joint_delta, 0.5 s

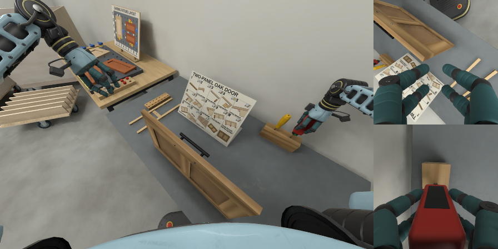R joints 98 69 -121 47 -71 76 19, 451 -632 169, -1 1 -100, -72 69 1, 35, tips 18 -25 131, 19 26 130, -19 25 131, -19 -26 130. L joints 100 42 -82 60 -60 105 97, 541 227 394, -17 -47 -87, 30 82 -49, 18, tips 19 17 131, 19 -17 131, -19 -18 131, -19 17 131. Torso joints 771. Base. Camera 131 -10 665, 62 -6 -78, -10 -99 0

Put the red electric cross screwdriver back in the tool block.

R491498498498506490498485t499526490i502458476m502460479r502543474 L500501500500500500500501t500499500i500500500m500500500r500499500 B500500500
